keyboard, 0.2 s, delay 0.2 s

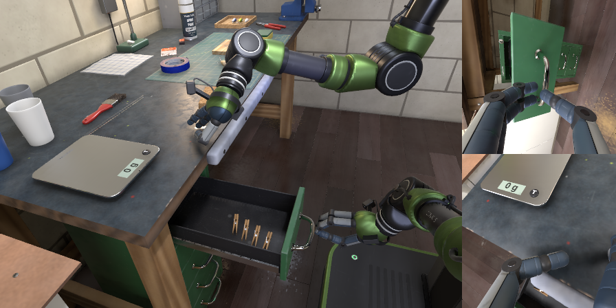R -107 373 548, -60 78 -17, -16 9 98, 60, tips 0 27 116, 12 103 128, -12 105 126. L 188 620 501, -85 43 32, 40 90 -15, 3, tips 0 10 142, 12 -10 144, -12 -10 144. Camera 691, -4 59 81, 100 7 0

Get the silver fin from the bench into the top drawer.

R> a3 s17 x16 middle 0 -2 1 L> a18 r29 s7 q2 z14
